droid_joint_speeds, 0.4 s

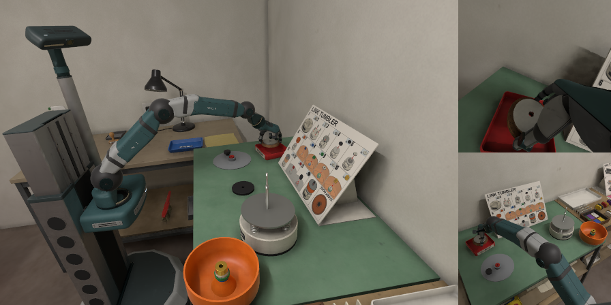R joints -17 43 62 34 29, 767 242 66, 3 31 -95, 99 -10 0, 57, tips 15 -3 125, 15 94 126, 6 44 63. Torso joints 413. Camera 519 -873 575, 3 90 -44, 99 -7 -8

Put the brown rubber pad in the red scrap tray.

[-0.01, 0.02, 0.00, -0.02, 0.00, 0.56, 0.000, 0.000, 0.000, 0.000, 0.000, 0.000, 0.000, 0.000, 0.000, 0.000]
